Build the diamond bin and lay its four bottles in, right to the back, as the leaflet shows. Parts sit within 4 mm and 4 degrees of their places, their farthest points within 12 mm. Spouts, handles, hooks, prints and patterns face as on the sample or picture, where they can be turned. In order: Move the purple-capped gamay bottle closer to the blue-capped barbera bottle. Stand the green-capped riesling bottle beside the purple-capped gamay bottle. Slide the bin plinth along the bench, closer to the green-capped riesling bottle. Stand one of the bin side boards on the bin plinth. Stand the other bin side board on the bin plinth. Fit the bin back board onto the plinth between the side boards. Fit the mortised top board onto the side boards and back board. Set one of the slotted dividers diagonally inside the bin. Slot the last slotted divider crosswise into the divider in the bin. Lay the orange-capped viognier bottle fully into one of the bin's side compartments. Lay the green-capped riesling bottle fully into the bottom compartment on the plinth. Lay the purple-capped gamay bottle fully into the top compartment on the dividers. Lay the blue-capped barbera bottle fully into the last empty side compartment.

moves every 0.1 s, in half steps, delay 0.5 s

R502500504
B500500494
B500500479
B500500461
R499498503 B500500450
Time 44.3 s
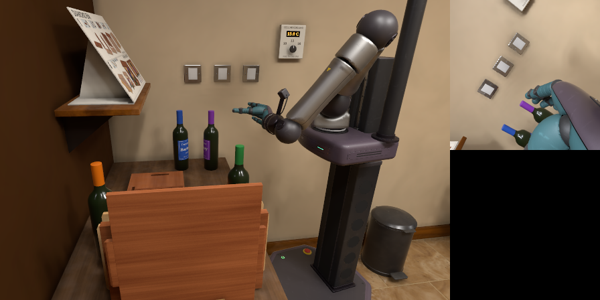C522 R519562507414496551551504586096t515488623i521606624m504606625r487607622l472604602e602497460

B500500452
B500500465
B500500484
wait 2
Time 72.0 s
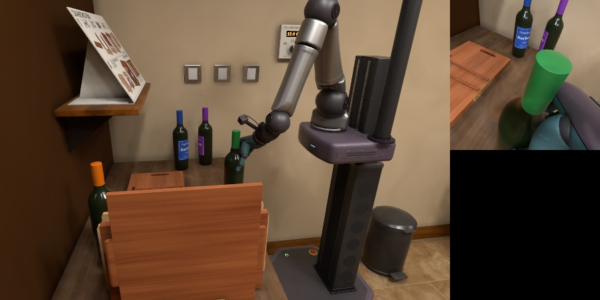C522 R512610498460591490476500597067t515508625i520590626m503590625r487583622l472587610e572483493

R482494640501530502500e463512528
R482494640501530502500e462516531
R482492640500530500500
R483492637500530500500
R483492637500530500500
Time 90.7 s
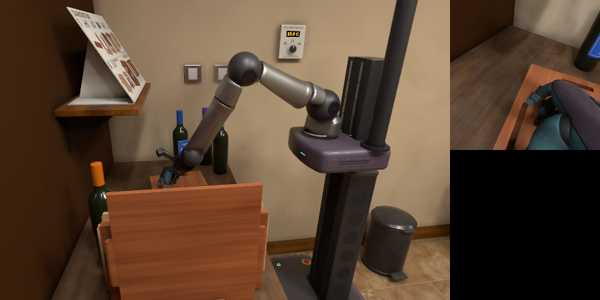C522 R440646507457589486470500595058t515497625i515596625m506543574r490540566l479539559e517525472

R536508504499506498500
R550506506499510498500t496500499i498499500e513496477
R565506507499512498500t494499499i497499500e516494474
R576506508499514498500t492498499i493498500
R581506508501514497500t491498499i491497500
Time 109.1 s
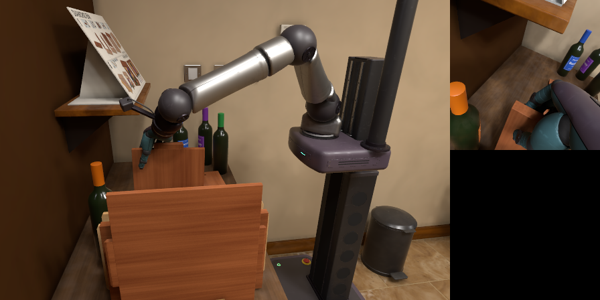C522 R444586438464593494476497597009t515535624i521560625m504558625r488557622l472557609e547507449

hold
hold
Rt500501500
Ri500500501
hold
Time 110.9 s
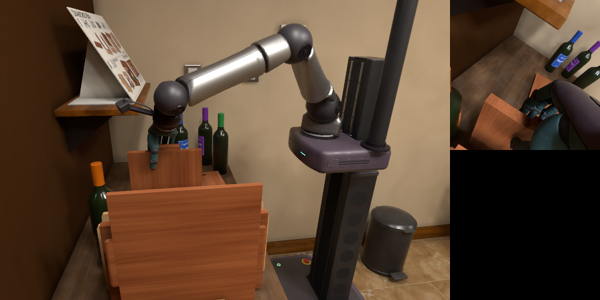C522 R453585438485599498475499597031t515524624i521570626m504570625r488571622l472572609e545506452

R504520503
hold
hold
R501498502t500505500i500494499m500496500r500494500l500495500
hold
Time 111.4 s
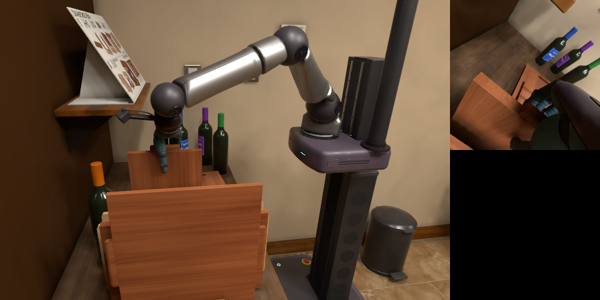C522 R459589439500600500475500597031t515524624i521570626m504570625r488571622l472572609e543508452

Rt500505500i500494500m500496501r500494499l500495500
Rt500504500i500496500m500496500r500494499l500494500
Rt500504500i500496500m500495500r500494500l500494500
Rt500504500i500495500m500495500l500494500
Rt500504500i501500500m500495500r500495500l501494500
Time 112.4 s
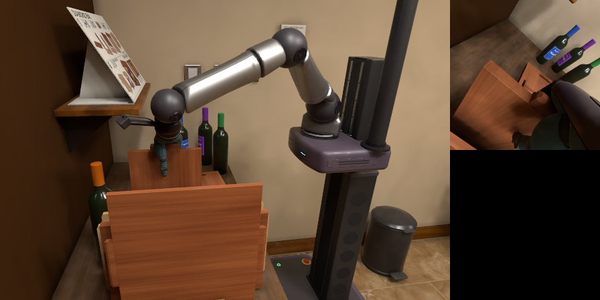C522 R459591439500600500475500597015t515532624i521561625m504562625r488560622l472561609e543509452

R502496504t506544474i499477490m501488494r501493497
R502478504t506542476m501488494r501492497e498492510
R503456501i501477489m501487493l500499500
R501428502t506541476r501492496
R502412504r502491496
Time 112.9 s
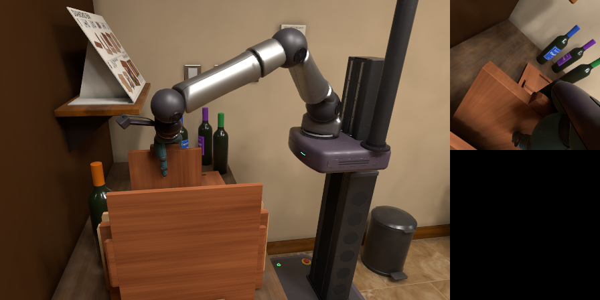C522 R459591439500600500475500597011t515533624i521560625m504558626r487556622l472556609e543509452

R502410504
R502424504t505541476m500487494r501494497
R502454504t502540476i503475488r500498499
hold
R502492504
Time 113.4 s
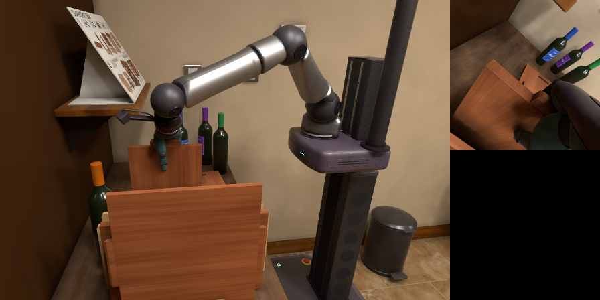C522 R459587439501600500475500597007t515536624i517559624m505558625r487556622l472556610e543507453

Rt499540476i499475489m501489495
hold
hold
R511492517498492501500
R521486536497484499500t498540476m500488494
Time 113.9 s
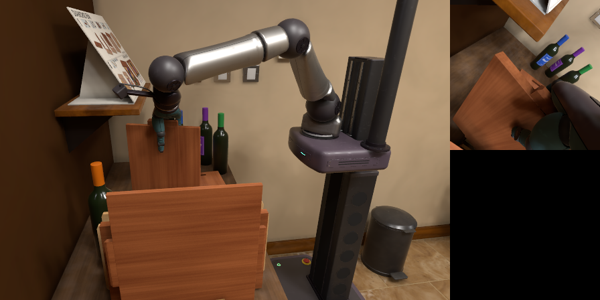C522 R459574439500600500475500597006t520537624i521560625m504556625r488553620l472556609e545503455

R536478565496474497500
R546470584495466496500
R554468600494460497500t497540476
R557470610494456497500
R554474618495460496500
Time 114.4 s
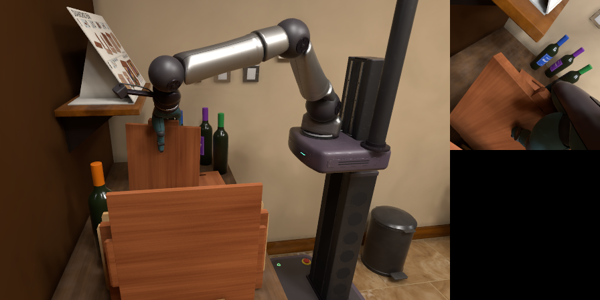C522 R459574439500600500475500597007t520537624i521560625m505557625r488553621l472556609e545503456

R546478625499464494500
R535486628503474494500t496540476i499475488
R523494632506482495500
R513504633511494494500
R504512633512502494500
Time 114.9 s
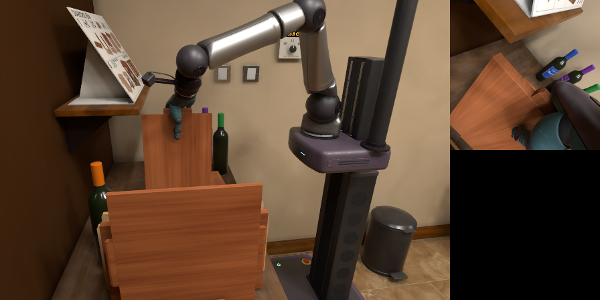C522 R468569456503600497452504588007t519537624i521560625m504557625r488554621l472556609e558485470

R494520632515510494500t496540476i501474487
R484524630517516494500
R479528628520520494500
R477526629518522495500
R482522631515520499500t496540476i500475488m501488493r501495498
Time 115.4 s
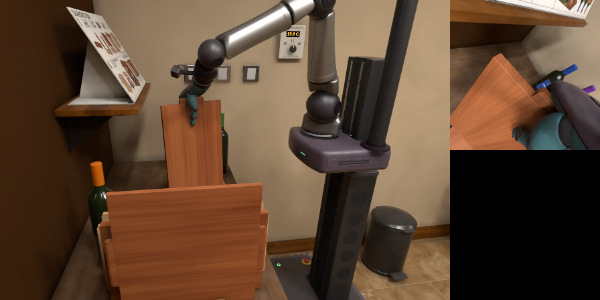C522 R475567483507600500437505577007t518537624i519560625m504557625r488554621l472556609e568476485

R488516633510516502500
R493506634503512505500
R498496636495506507500
R505488637488502511500t495540477
R510486632485498515500
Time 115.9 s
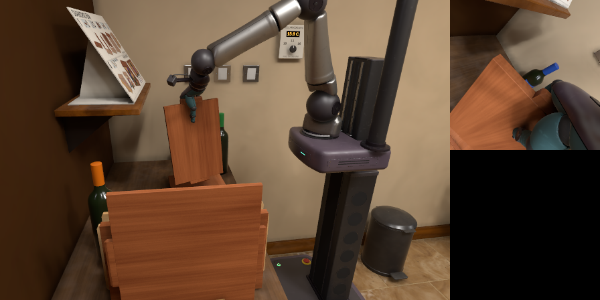C522 R472573510513599510446498584007t517537624i520560625m504557625r488555621l472556609e561478485

R510504607487498514500
R506528578489498510500
R504544543
R503546519
R503530505
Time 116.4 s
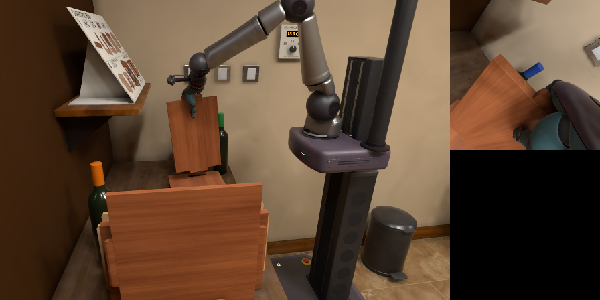C522 R470575538511599510453496588007t517537624i518560625m504557625r488555621l472556609e555480490

hold
hold
Ri501474487
hold
hold
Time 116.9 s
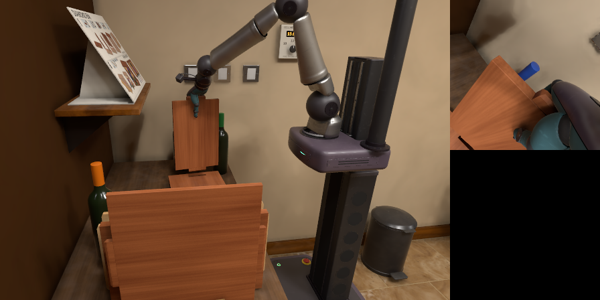C522 R471581554504600503452500588007t516536624i518560625m504557625r488555621l472556609e551480497

R502500499500504500500i499477489
R502502499500508500500
R503506496500510500500
R501504497500510500500t496541476i498479490l501498499
R502502499
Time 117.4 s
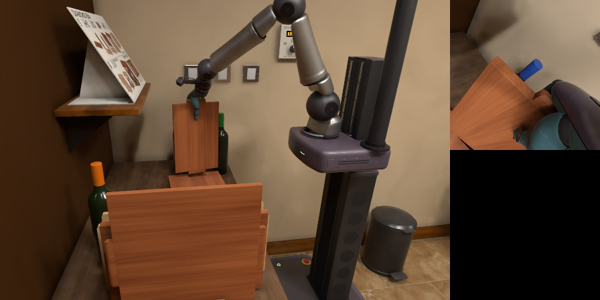C522 R471583554504600503452499588007t516536624i520559625m504558625r488556622l472556609e550481497

Ri499477489m501487494
Rt499540477i503474487l500499500
hold
Rt500541476i499477489l499499500
Ri499479490m501488494
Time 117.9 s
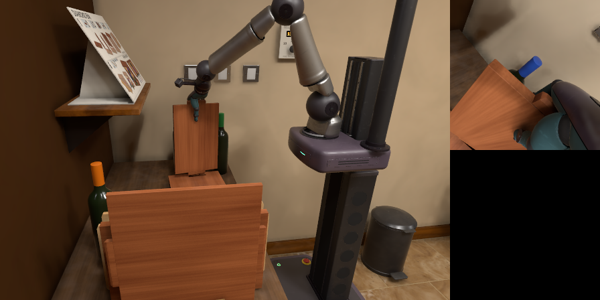C522 R471584553504600503456499590008t515536624i521559625m504558625r488556622l472556609e549482495

R502496499500504500500
R500496500502510499500t501542476i497481491l499499500
R497496499502514499500
R496496500502516499500
R498496501502514499500
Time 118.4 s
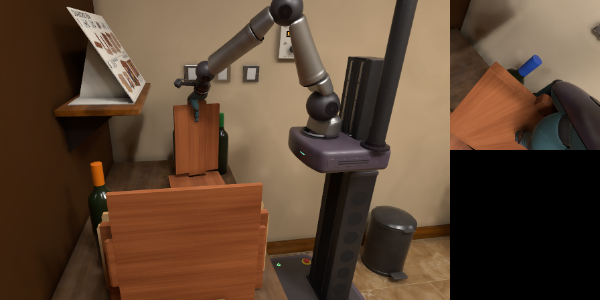C522 R471585553504600503457499590008t512535624i521558625m504557625r488557622l472556609e548482495

Rt502541477i498480491r500492497
hold
hold
R501502502t503542476i495483492l501499499
R501508502
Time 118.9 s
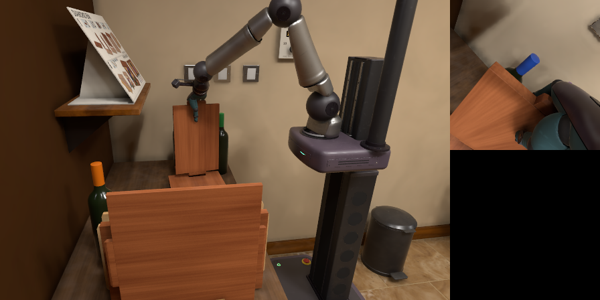C522 R471585553505600503463499593008t512535624i522558625m504558625r488557622l472556610e546483494

R501514502
R503512501t504542476i496480491r502491496l501497499
R504508500
hold
Rt504543476i490484493m501490495r501493497
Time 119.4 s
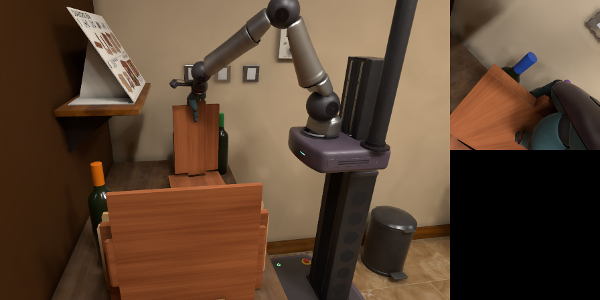C522 R470585553505600503467498594008t512535624i526557625m504557625r487557622l472557610e545484493

hold
Rt505543475i492481491l500499500
Rt506542476i497478489m501488494
R501504502
R501512502
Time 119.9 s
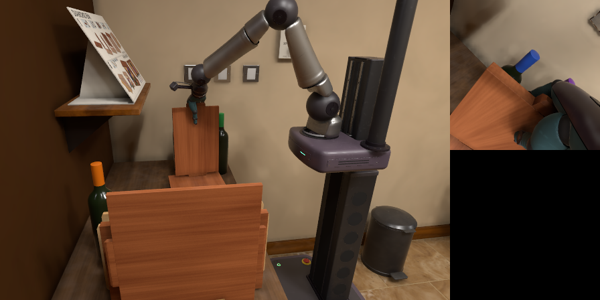C522 R470587553505600503467498594008t513534624i530557624m504556624r488555622l473555609e544485492

R500522500i495480490m500489495
R503532501
R503538501
R504540503t506542476i500478490l501499499
R504536503
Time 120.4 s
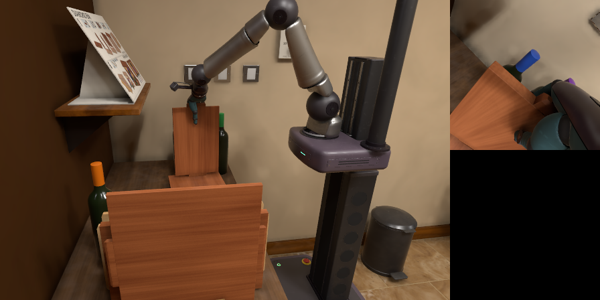C522 R470587553505600503467499594008t514535624i525558625m505557625r488556622l473556609e544485492

Rt508543475r501494497
R504522500
R503514501
R502508499e497502504
R500502500
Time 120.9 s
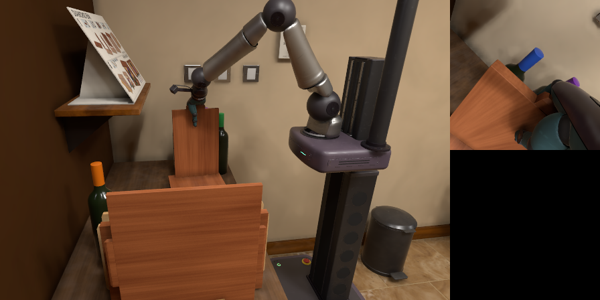C522 R470591553505600503466498594007t513535624i518558624m504557625r487556622l472555609e542487492

R500500500
hold
hold
hold
hold
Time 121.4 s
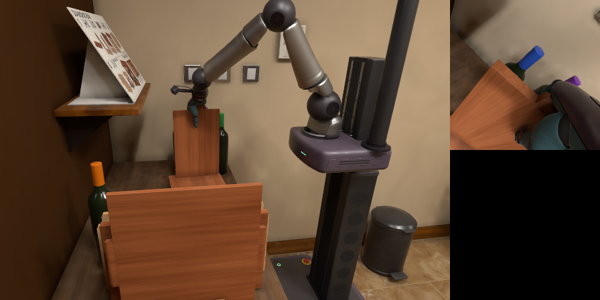C522 R470591553505600503467499594007t513535624i517558624m504557625r488556621l473555609e542487493

R499500498
hold
hold
R499500498
hold
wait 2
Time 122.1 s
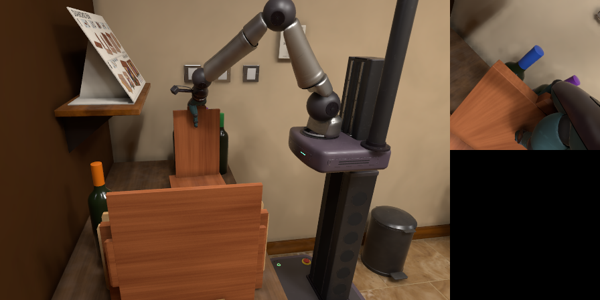C522 R471591553505600503467499594008t513535624i517558624m504558625r488556621l473555609e542486493

R500500500500500500500t506533484i503481492m500491495r500496498
Rt502512496i502494498m500497499r500499500
Rt500499500i500501500m500501500r500501500l500501500
Rt500497500i499503500m501503500r500503500l500503500
Rt500496500i499505500m500505500r500505500l500504500
Rt501486500i500515500m500513500r500514500l500513501
Rt502487500i501511500r500513500l499513501
Rt502492500i503506500l500511501
Rt501499500i502501501l500507500
Rt501501500i503500501
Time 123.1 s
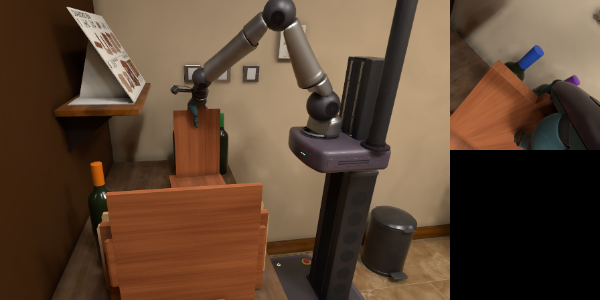C522 R471591553505600503467499594012t512533624i517560625m504559625r487558622l473556609e542486493

R501498502
R501482502
R501458502l500501500
R503426501
R504402500499500503500t500501500i500499500
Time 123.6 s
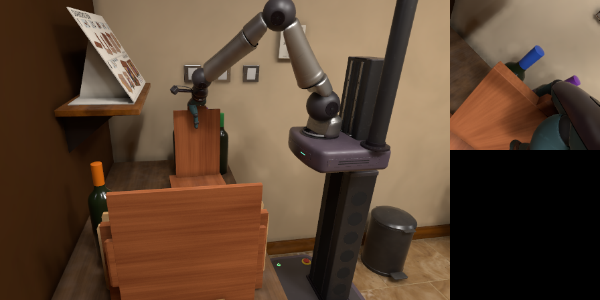C522 R471591553505600503467499594037t514521624i519572625m504572625r487572622l472572610e542486493

R511388494497500504500
R519384485492502506500i500499500l500499500
R541398465483504511500m500499500
R563418447472506516500i500499500m501500500r500499500
R579440430466506522500t500505500i500497500m500499500
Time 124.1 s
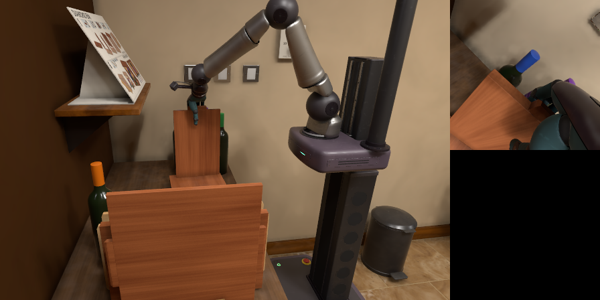C522 R470583553505600503467499594036t515521624i521572626m504572625r487572622l472574610e548482494

R582452419465508525500t500499500i500499500m500501500l500499500
R576466402469508523500t500506499i500496499m500498500r500499500
R565480390475508522500t500499500i500500499m499500500
R548498380484508517500i500501500m500498500
R532512375494508514500i500501500m500501500r500499500l501499500
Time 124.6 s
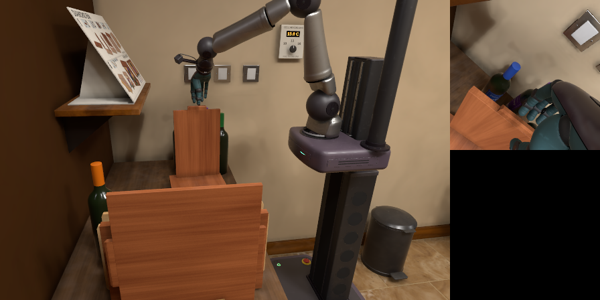C522 R476564548499600495468504595034t515522624i521571626m504572625r487572622l472574610e564475498

R519524371501508511500t500504500i500498500m500499500
R509530369506506511500t500499500i500501500m500501500
R506534368507506510500t500506499i500498500m500498500
R507534370507508510500t500498500i500501500
R507534370506508508500
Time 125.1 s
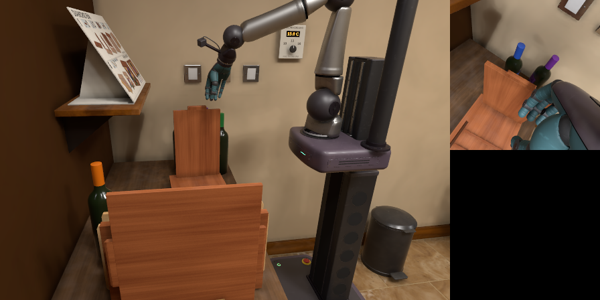C522 R490557527481595476472518594030t515525624i521569625m504571625r487571621l472573610e592470507

R508536372508508507500t500497501
R509542374507506505500
R512546375508504503500i500501500l500499500
R514552378508502498500i500500501
R517556381508500494500
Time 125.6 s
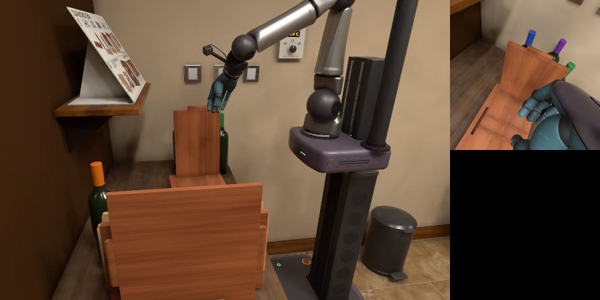C522 R492563499473594480476513596027t515527624i521568625m504570625r487570621l473572610e590470506

R519562384508500489500i500499500
R523566387509498486500t500501500m500499500r500499500
R525572392510496484500
R527574396510496481500
R527576405509494478500
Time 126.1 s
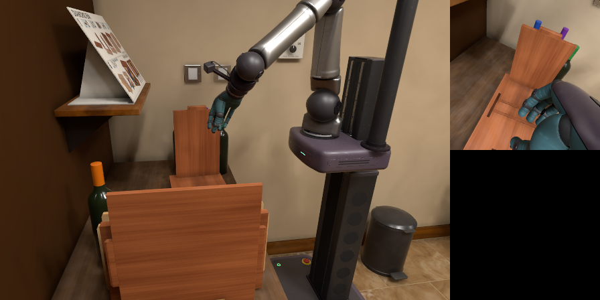C522 R493571472469594488479506598030t515524625i521569625m504569625r487570621l473571610e578472494

R527574414508494476500
R524564433505494479500
R521548453505496484500
R511526474
hold
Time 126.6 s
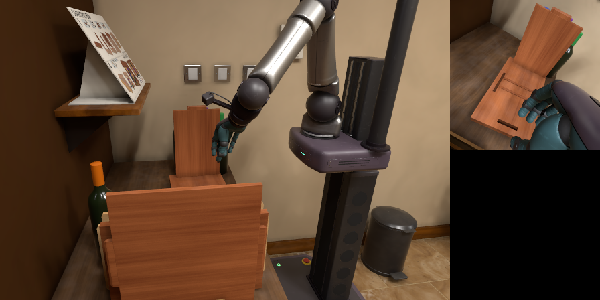C522 R498588446480598495478501598028t515525625i521568625m504568625r487569621l473571610e563483471

R502502499
hold
hold
R502516504
R502534504
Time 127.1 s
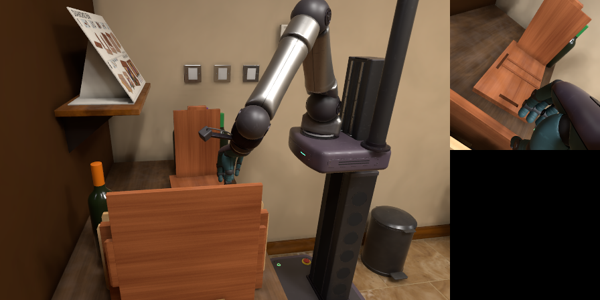C522 R503599435492600499475499597028t515525624i521568625m504568625r487569621l473571610e558490462

R502556504499498498500
R502564504
R502558504
R502544504
R502524504
hold
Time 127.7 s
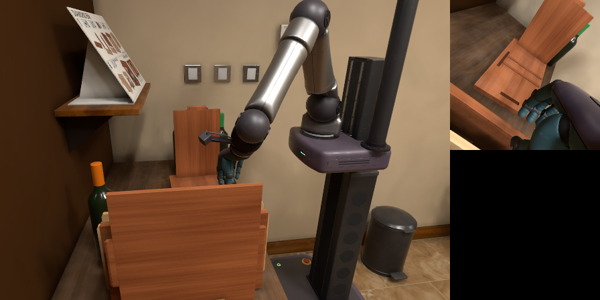C522 R503601434493600499475499597028t515525624i521568625m504568625r487569621l473571610e557491461

R501502502
Rt500505500i500496500m500495500r500495500l500495500
hold
Rt500505500i500496500m500495500r500495500l500495500
Rt500505500i500496500m500495500r500495500l500494500
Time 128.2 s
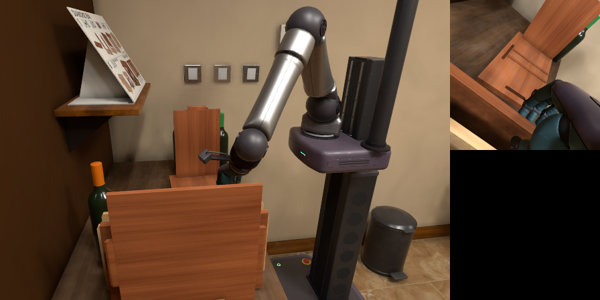C522 R503612434493600499474500597028t515525624i521568625m504568625r487569621l473571610e554496456

Rt500504500i500496500m500495500r500495500l500494500
Rt500505500i500495500m500495500r500495500l500494500
Rt500505500i500495500m500495500r500495500l500494500
Rt500500499i500495500m500499500r500495500l500494500
Rt500507498i500498499m500499499l500497500
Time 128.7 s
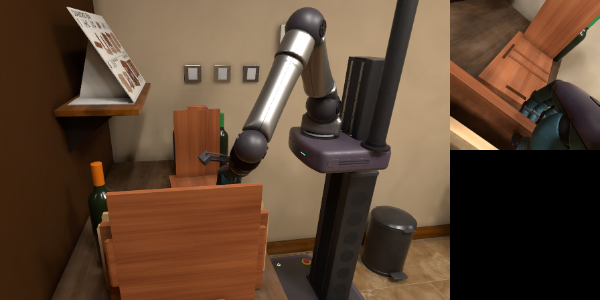C522 R503613434493600498474500597019t515530625i521565625m504563625r487564621l473566610e554497456

Rt501516494i500495497m500497498
Rt502525491i499492496m500495497r501497499
Ri499490496m500494497
R504496503r501496498
R511480503
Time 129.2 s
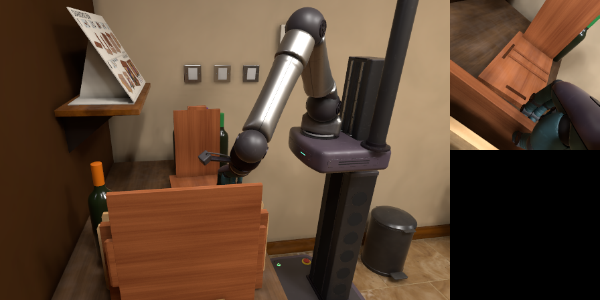C522 R503613434493600498474500597011t515532625i521559626m504558626r487557622l472557610e554497456

R519462506
R531444509
R539434509
R546430510501502497500
R550430510
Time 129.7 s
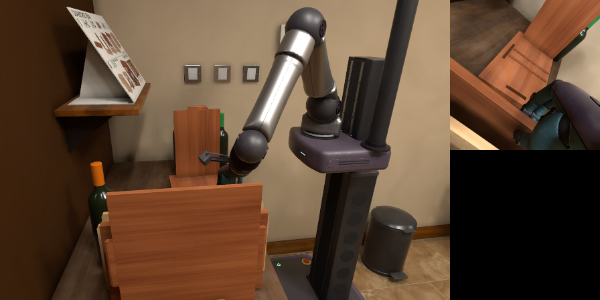C522 R503613434494600498474500597009t515535624i521559625m503558625r488556622l472556610e554497456

R558434513
R564438514500500496500
R569444516
R571450515502500495500
R567458512
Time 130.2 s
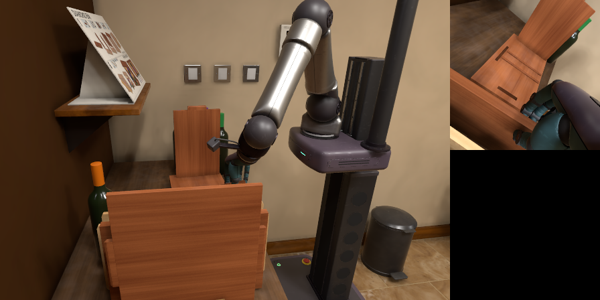C522 R509603435494600498474500597009t515535624i521559625m503558625r488556621l472556610e559490461

R556466512503502496500
R536478508
Re499496512
hold
hold
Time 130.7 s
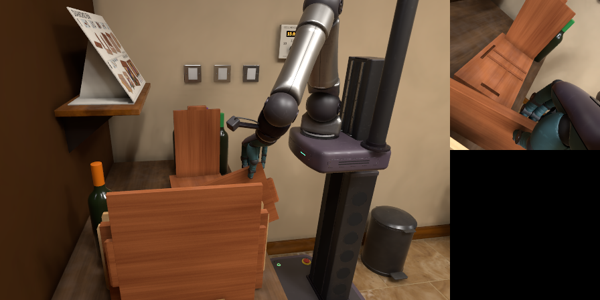C522 R522591438497600499474500597009t516535624i521559625m503558625r488556622l472556610e568482470

R501496502498500501500
hold
hold
hold
R482490500499500503500
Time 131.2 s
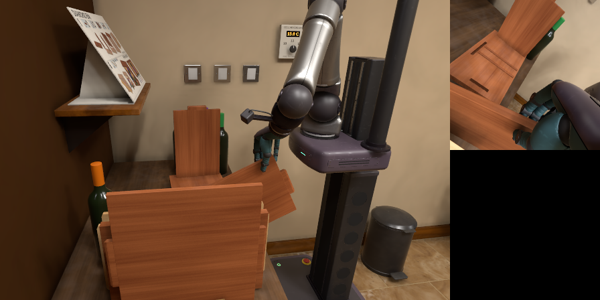C522 R529587439498600500475500597009t516535624i521559625m503558625r488556621l472556610e571479473

R461482495498500505500
R432474490498500510500
R412470487499502512500t500522491m501495498r500497499
R398468485498502514500
R392470484498500514500
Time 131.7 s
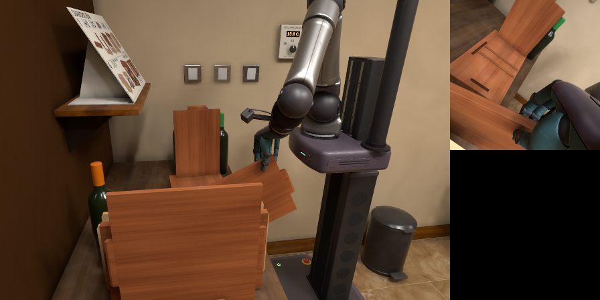C522 R529587439498600499475500597009t516535624i521559625m503558625r488556621l472556610e571479474

R388476484497500515500
R388482484497500515500
R387490482497500515500
R387496482497500515500
R387504482498500514500
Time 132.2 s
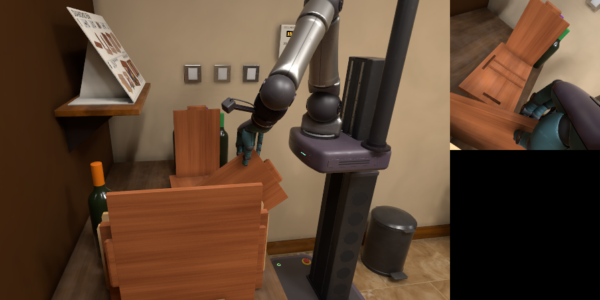C522 R513581436492600499475499597009t515535624i520559625m504558625r487556621l472556610e568481472

R388512484497500515500
R388518484497500515500
R391524485497500515500
R391526485497500515500
R392528484497500515500e440564470
